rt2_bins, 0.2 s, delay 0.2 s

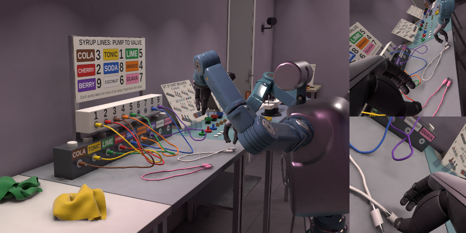R 478 -137 53, 3 2 -100, 91 -42 2, 24, tips 15 27 124, 23 67 126, 7 66 126. L 424 369 288, 9 -17 -98, -58 79 -19, 25, tips 15 -27 124, 24 -67 126, 6 -67 125. Base. Camera -124 1693 520, 44 -88 -18, -90 -45 0

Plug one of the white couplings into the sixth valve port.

0 128 128 121 128 128 128 190 128 128 128 128 128 128 128 128 128 128 128 128 128 128 128 189 128 128 128 128 128 128 128 128 128 128 128 128
